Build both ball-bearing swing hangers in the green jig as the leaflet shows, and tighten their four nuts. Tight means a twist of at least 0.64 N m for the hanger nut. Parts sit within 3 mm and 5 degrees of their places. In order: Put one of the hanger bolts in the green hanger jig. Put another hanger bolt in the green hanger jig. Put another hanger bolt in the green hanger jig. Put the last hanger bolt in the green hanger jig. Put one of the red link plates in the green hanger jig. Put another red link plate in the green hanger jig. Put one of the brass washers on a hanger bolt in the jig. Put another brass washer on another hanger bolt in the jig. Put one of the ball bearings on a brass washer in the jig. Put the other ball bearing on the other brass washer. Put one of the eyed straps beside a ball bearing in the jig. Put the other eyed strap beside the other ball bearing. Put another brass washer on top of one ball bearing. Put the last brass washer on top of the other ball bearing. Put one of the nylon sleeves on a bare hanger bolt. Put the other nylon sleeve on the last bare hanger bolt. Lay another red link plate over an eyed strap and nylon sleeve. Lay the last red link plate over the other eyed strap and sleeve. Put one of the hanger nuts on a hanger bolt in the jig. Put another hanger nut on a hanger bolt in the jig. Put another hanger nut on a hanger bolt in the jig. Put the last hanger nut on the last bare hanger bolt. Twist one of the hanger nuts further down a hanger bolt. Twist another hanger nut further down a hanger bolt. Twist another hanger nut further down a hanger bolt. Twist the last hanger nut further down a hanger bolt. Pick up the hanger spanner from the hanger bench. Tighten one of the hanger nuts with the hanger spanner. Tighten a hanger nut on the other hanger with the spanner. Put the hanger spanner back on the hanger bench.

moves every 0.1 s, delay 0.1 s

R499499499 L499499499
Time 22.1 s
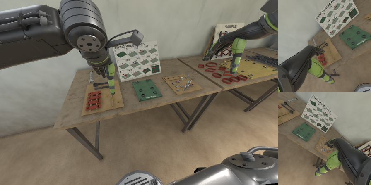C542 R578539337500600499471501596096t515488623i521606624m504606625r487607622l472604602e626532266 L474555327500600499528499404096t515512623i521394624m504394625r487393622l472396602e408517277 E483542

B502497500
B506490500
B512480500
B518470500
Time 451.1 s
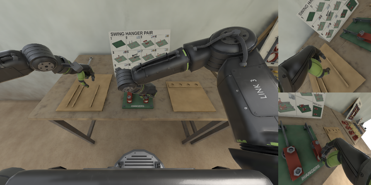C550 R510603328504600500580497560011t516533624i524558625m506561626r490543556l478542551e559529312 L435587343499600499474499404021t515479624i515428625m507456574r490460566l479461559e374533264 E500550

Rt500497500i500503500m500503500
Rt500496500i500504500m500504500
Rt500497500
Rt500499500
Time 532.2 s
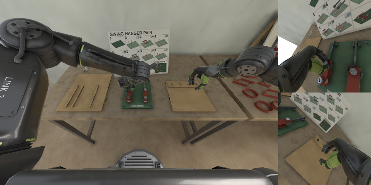C550 R572586334501600499474501597024t515527624i524566625m506566625r490540566l479539559e631541256 L487602344498600503543504410010t517465624i523441625m507439625r490460561l479460555e429523309 E500550

L498499498500548500500t498492497r500500497l500500498
L498499498500548500500e455501483
L498499498500548500500i500502499r500499497l500499498
L498499498500546500500e466502483
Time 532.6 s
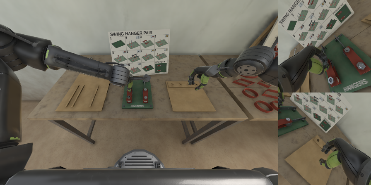C550 R572586334501600499474501597024t515527624i524566625m506566625r490540566l479539559e631541256 L487602343499600504481503402010t517465624i523441625m507439625r491460559l479460553e410524302 E500550

L498499499500538499500
L498499499500530499500t497493498r499499499l500499498e491490490
L498499499499526499500
L499498499499525500500
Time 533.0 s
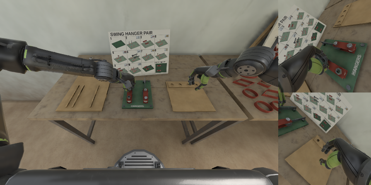C550 R572586334501600499474501597024t515527624i524566625m506566625r490540566l479539559e632541256 L487603343501600503432503426010t516464623i523440624m507438625r490459557l478459551e405521297 E500550

L498498500500523500500i500502500m499506498r500498499e490514500
L498499500501523499500e482534502
L497499500500523499500e483542503
L498498500500525500500e488544504
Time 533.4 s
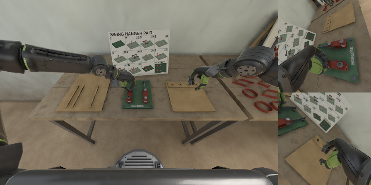C550 R572586334501600499474501597024t515527624i524566625m506566625r490540566l479539559e631541256 L487602343503600501409503458009t515465624i523441625m506438626r490457556l478458551e400532298 E500550

L498498500501531500500e497549508
L498499500501537500500
L498499501500542500500m500507497
L499499501500546500500
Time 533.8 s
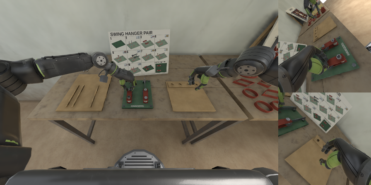C550 R572586334501600499474501597024t515527624i524566625m506566625r490540566l479539559e632541256 L486602344503600500400503501009t515464624i523441625m506438626r490457556l478458551e402548302 E500550

L499499501500548500500
L500499501500549500500
L500499501501549500500e550498520
L500499500501549501500
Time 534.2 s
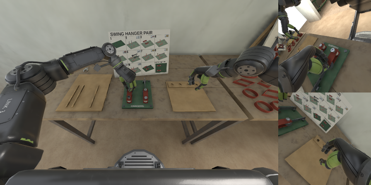C550 R572586334501600499474501597024t515527624i524566625m506566625r490540566l479539559e631541256 L486602344504600497425505566009t515464624i523441625m506438626r490457556l478458551e421552311 E500550

L500498501501548501500e554493513
L500499501501549501500
L500499500501548502500e550489504
L501499499501546502500e546477501
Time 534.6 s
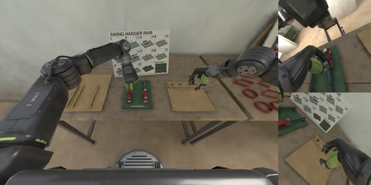C550 R572586334501600499474501597024t515527624i524566625m506566625r490540566l479539559e631541255 L487603344501600495497505600009t515465624i523441625m506439625r490457556l478458551e442550315 E500550

L500498500501536501500e534474498
L499498500501519501500
hold
Lt498494498m500505498
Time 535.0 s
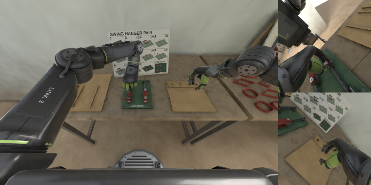C550 R572586334501600499474501597024t515527624i524566625m506566625r490540566l479539559e631541256 L487602344500600495530505595009t515465624i523441625m506439625r490457556l478458551e450543315 E500550

hold
hold
Lt498495499m500504499
Lt499498500i500501500m500502500
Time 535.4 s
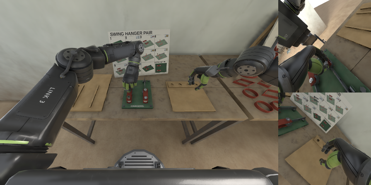C550 R572586334501600499474501597024t515527624i524566625m506566625r490540566l479539559e631541256 L487602345499600496530505595010t515465624i523442625m506439626r490457556l478458551e450543315 E500550

Lt500501500i500499500m500499500
Lt500503500i500497500m500497500
Lt500504499i500495500m500496499
hold
Lt500503500i500497500m500498500r500501502l500501501
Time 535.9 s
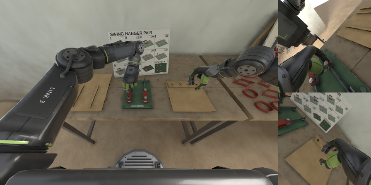C550 R572586334501600499474501597024t515527624i524566625m506566625r490540566l479539559e631541256 L487602345499600496530504595016t515468624i523438625m506436625r490457556l478458551e450543315 E500550

Li500498500r500504504l500502505
L499499499500498500500t500502501r500501505l500501504
L498499499501482500500i500498501r500501503l501502504
L497499499501463500500r500499505l501501504e474501501
